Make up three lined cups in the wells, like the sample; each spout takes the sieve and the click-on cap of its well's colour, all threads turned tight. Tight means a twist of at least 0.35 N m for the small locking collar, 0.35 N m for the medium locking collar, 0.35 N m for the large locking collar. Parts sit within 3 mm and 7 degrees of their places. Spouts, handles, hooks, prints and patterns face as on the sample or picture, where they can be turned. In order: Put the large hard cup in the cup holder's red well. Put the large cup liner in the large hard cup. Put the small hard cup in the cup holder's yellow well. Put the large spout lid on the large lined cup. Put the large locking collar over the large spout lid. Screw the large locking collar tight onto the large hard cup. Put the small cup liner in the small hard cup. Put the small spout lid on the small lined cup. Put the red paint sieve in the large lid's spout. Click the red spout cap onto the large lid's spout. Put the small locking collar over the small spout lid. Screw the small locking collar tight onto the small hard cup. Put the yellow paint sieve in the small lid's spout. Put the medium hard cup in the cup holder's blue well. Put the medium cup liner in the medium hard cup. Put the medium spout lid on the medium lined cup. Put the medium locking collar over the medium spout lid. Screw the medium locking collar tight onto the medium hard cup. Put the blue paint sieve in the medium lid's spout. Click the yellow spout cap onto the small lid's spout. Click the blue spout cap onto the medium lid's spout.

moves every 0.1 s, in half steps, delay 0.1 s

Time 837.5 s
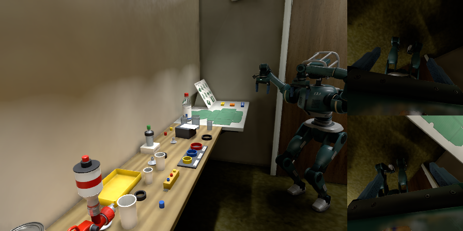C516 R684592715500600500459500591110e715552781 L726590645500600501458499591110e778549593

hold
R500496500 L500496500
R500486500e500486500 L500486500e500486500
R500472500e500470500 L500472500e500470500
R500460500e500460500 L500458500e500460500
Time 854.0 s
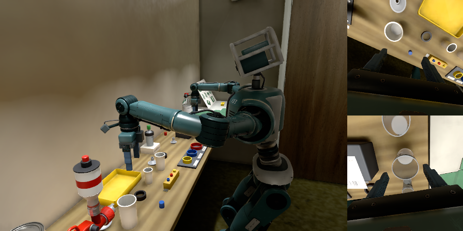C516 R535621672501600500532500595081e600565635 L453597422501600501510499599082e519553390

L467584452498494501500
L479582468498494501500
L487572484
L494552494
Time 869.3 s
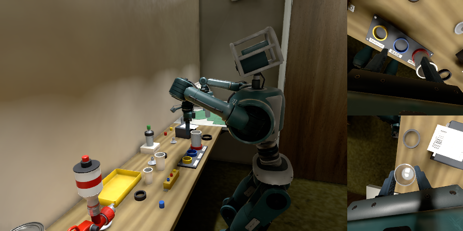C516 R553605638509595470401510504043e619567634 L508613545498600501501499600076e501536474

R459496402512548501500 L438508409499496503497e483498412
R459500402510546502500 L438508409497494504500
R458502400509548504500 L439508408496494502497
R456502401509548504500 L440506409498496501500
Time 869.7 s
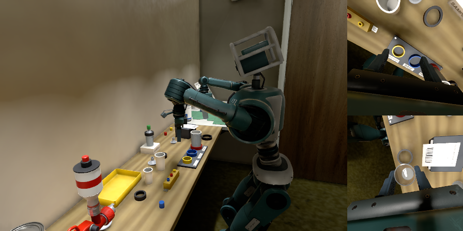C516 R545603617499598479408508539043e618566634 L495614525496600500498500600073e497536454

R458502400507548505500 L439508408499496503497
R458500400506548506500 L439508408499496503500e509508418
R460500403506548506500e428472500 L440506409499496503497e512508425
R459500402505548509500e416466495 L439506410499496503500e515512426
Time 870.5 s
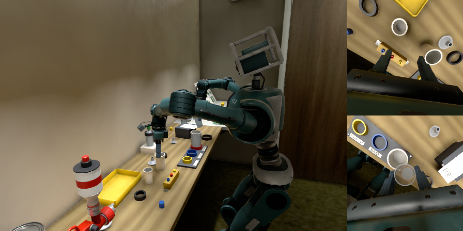C516 R526603574479598497456493590043e587555633 L469618485493600500492500600061e501542419

R459498402499546514500 L440508409499494503497e517538446
R461502401497548515500 L439508408497494504500
R462508403497546515500 L439506408497496504497
R461516405496544518500 L440506409499496503500
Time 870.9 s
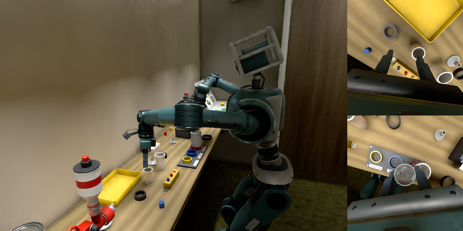C516 R517603553470595506490490599043e561547619 L456619465491600499488500599055e505548408

R462528407496544518500 L440506409499496503497
R466544414494542519500 L440508409499496503500
R471564429492540520500e436520405 L439508410499496503497e505508493
R480574450493534517500 L440508412499496503500
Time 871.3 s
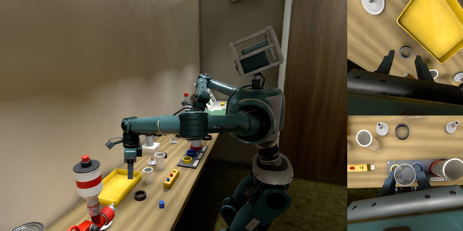C516 R509609533461591516524493597043e541546597 L443621445490599498485500599049e507553402

R487572471496522514500 L440508412499494503497
R493560488498512508500 L441516411499494503500
R498542496 L443526415499496503497
R500524500 L453538428499498503500
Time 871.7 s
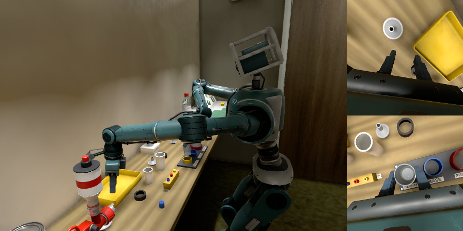C516 R506624525455587521541499591043e532553585 L430623425489599498481500598043e506556403

R500508500500500500500 L466552448499498503500
L480550470499498503500
L490538490
L497522499
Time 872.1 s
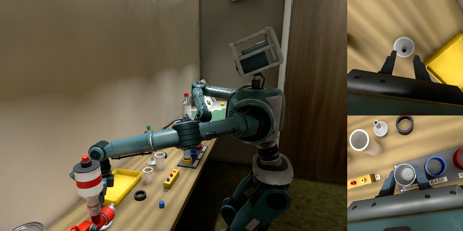C516 R506627525455587521542500591043e532555585 L422633413488599497479500598040e502563408

hold
hold
L500500500
hold
R500504500 L500506500500500500489
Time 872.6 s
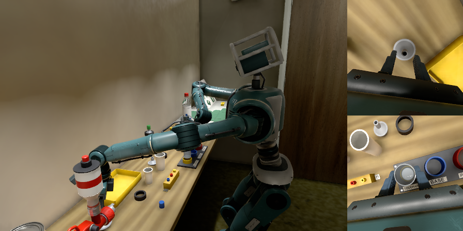C516 R506627525455587521542500591043e532555585 L422636413487599497479500598040e502564408

R500510500500498500500 L500516500
R499518498 L498526501
R499526498 L498534501
R500528500 L500532500
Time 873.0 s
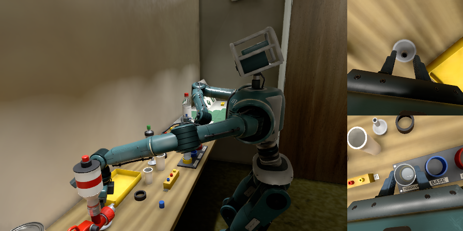C516 R506630525455587521541500591043e532557585 L422640413487599497479500598039e501566409

R500524500 L502522499
R500516500 L500512500
R500508500 L500506500
L500502500
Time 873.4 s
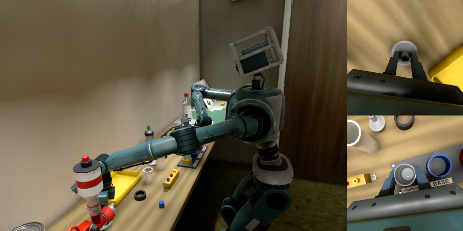C516 R506634525455587521541500591043e531560584 L422644413487599497479500598029e500568410

R500500500499500498500
hold
hold
R500500500 L500500500
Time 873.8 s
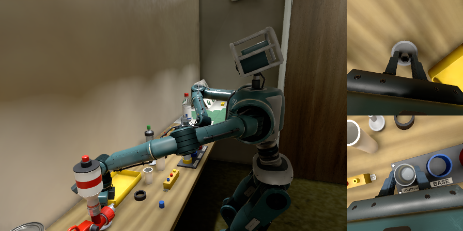C516 R506635525456587520541500591043e531560584 L422645413487599497479500598029e500568410

R500500500500500500511 L500500500500500500478
hold
hold
hold
hold
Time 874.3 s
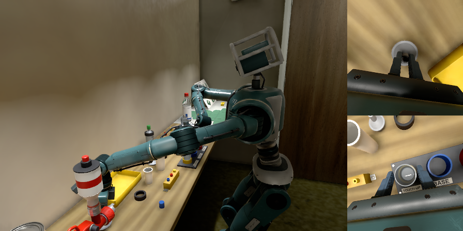C516 R506635525456587520541500591054e531560584 L422645413487599497479500598016e500568410

hold
R500494500
R500486500e502484499
R501468502 L500496500
R502446504 L500488500
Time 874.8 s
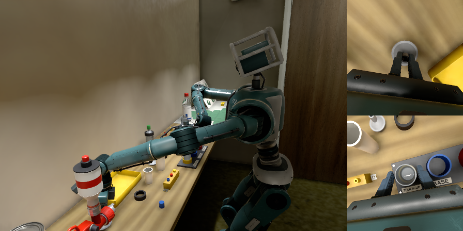C516 R506633525456587520541500591054e531559584 L422645413487599497479500598015e500568410

R509436520500498496500 L501472502
R522438545499494489500 L504454507500502500500
R532450569498492488536 L515442524500504500500
R540468588500492487500e564476595 L531434545500508500500
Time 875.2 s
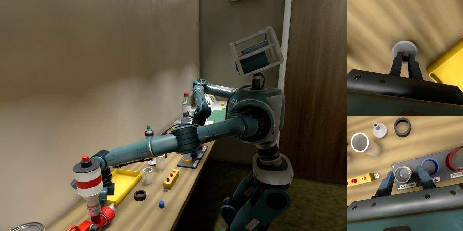C516 R508621530458589519539499592054e536552591 L422639413487599497480500598015e501565408

R544484595499492485500e577488597 L543438563500512500500
R545494596499492485500e587502599 L552450577501514497500
R547498597497492486500e599508592 L558464587501514497500
R545500598499492485500 L561472592500512500500
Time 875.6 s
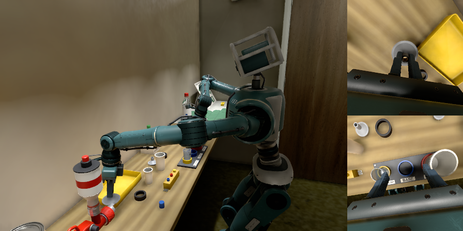C516 R517616549467593515533497594085e552549613 L430626426487599498488500599015e507558402

R545502596499490485500 L561480594500512500500
R545502598497490486500 L561484594501514497500
R545502598497490486500 L561486592501514497500
R547502597499490485500 L561484592502514499500
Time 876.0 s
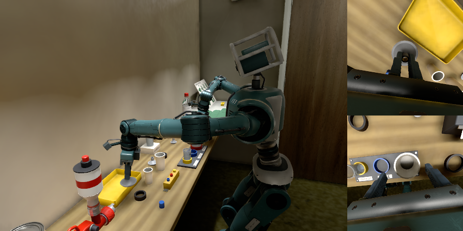C516 R528616571476597510525496597090e578554630 L444621447487599499498501600015e508555401

R547504597497490486500 L561484594502514499500
R545510598497490486500 L561486594499514498500e481478533
R545520596497490486500 L561486594499514498500e479474541
R542532591497490486500 L561486592502514499500e478480544
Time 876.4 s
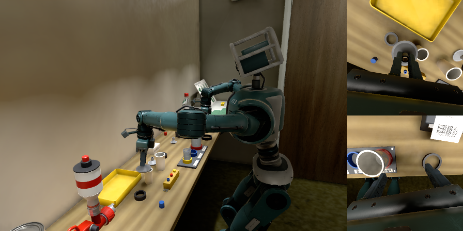C516 R538617592486599506518497598090e604562635 L457617467487599500508501600015e505551406

R539548581497490486500 L561486592502512499500e478480548
R534568568497490486500 L561486592502512499500e476476558
R525578550496492488500 L561484594500514500500
R514576531497494490500 L561484594500514500500
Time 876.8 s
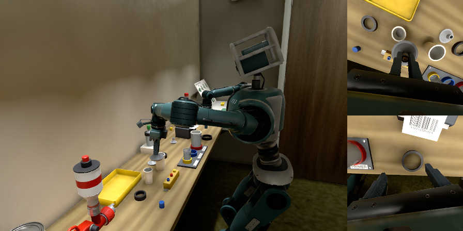C516 R547628609496600502510499600090e619568634 L470614487487599502518500598015e500546417

R508560514499496494500 L561486592502514499500
R502540504 L561486592502514499500e485478578
R500520500 L562486591500514500500e491478584
L561484594500514500500e495480589
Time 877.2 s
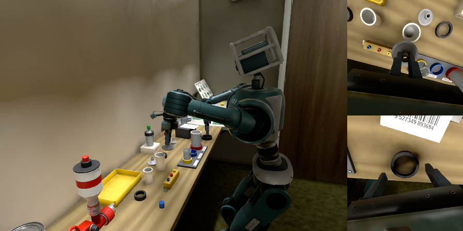C516 R549641614501600500507500600090e619569634 L483611508488599503528500596015e496541433

L561486594502514499500e498486590
L561484594502512499500e503486591
L561486592502512499500e510490592
L561486592501514502500
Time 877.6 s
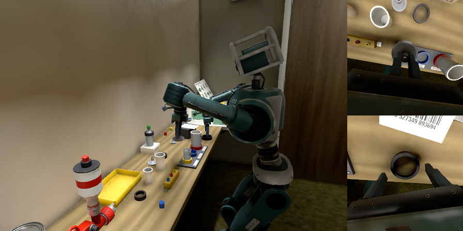C516 R549642614501600500507500600090e619569634 L497607529488599505537500593015e496538453

R500500500 L561484594501514502500
L561484592500514500500
L561488592502514499500
L561490592503514501500
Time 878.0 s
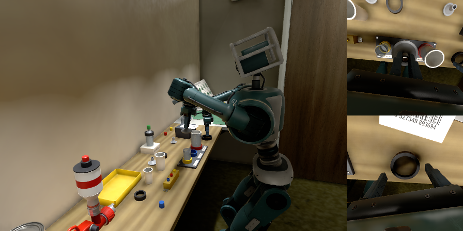C516 R549642614501600500507500600090e619569634 L510604549488599506547500588015e501537474

L557502585503512501500
L546520569500508500500e537512569
L528530544
L513532520
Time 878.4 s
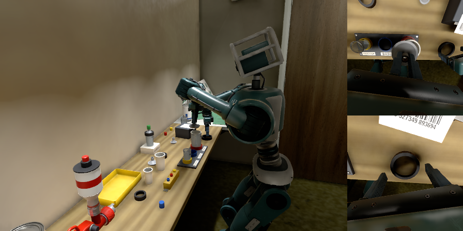C516 R549642614501600500507500600090e619569634 L522605567489599507554500584015e509539492

L505522504
L500508500
hold
hold
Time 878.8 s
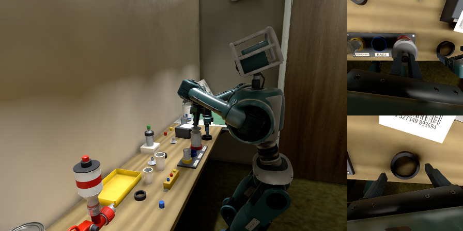C516 R549642614501600500507500600090e619569634 L524609570489599507554500584015e510541495

L497506499501500502500
L498514501
L498522501
L500526500
L500526500
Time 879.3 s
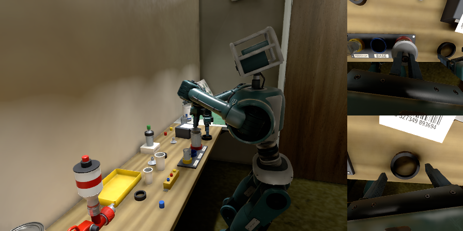C516 R549642614501600500507500600090e619569634 L524612570488599508554500584015e510543495

L500524500
L498528501
L498532501
L498534501
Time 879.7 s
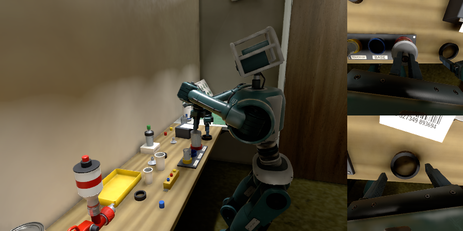C516 R549642614501600500507500600090e619569634 L524616570488599508554500584015e510545496

L496540502
L496540502498502501500
hold
hold
